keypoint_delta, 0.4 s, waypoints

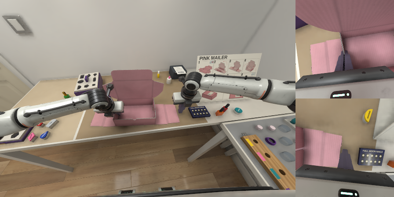R 203 503 367, 6 99 14, 100 -7 4, 0. L -183 503 348, -1 92 39, 100 -1 3, 3. Base. Head -3 47. Camera 1321, 0 73 68, 100 0 0

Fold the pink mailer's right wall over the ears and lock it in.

R487505501 L499513501493502496502502496 B500500500 E501500
